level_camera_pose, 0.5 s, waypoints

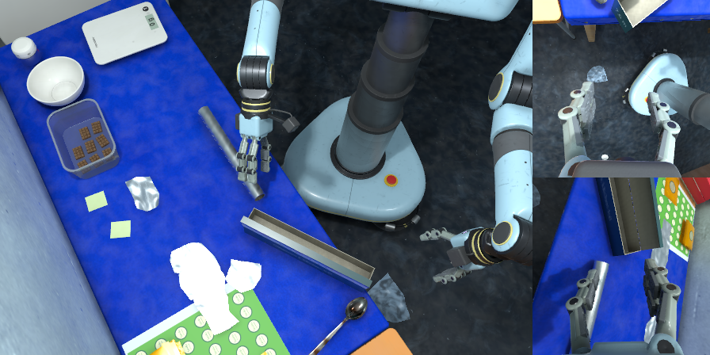R -29 963 440, -1 72 -69, -52 -59 -61, 62. L 350 956 243, -29 95 13, -38 -24 89, 71. Camera 1070, -1 91 41, 100 1 0
R493741360499572431448441439062 L587739311471595513462476589071

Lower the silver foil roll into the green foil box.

R480745379496583445435456438059 L579743315459590516494480598063
